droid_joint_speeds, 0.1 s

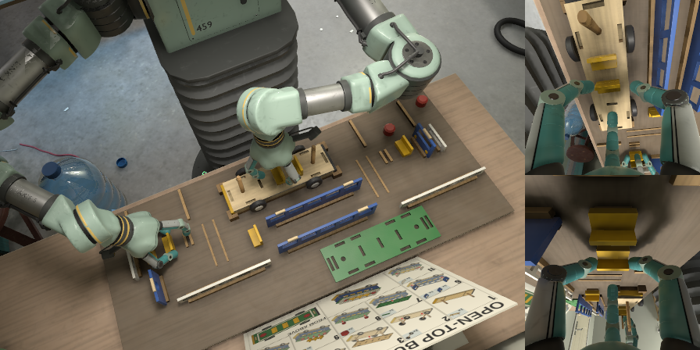R joints 78 68 -99 108 -97 66 45, 422 -288 52, 0 43 -90, -87 45 21, 49, tips 0 -32 147, 29 17 146, -28 16 146. L joints 78 11 -87 112 -141 120 80, 384 -10 101, 0 5 -100, 93 36 2, 59, tips 0 37 147, 33 -19 147, -32 -19 146. Torso joints 429. Base. Camera 781 -131 914, -44 9 -89, 38 92 -9

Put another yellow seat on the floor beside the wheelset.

[0.00, 0.00, 0.00, 0.00, 0.00, 0.00, 0.00, 0.84, 0.000, 0.024, -0.010, -0.028, -0.021, -0.009, 0.025, -0.018, -0.011, 0.11, 0.15, -0.05, -0.08, 0.23, -0.23, -0.76, 0.58, 0.000, 0.000, 0.000, 0.000, 0.000, 0.000, 0.000, 0.000, 0.000, 0.000, 0.000, 0.000, 0.00]
